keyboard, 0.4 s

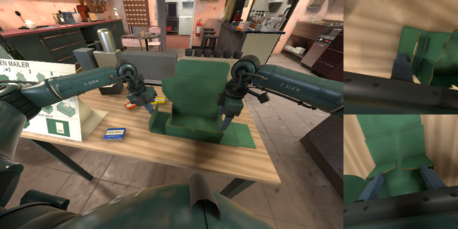R 208 335 332, -1 100 1, -20 1 -98, 78. L -94 355 405, 29 95 7, 94 -27 -22, 0. Base. Head 11 43. Camera 413, 0 68 73, 100 0 0

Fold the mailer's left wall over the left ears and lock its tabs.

L> a3 f36 i2 q1 j12
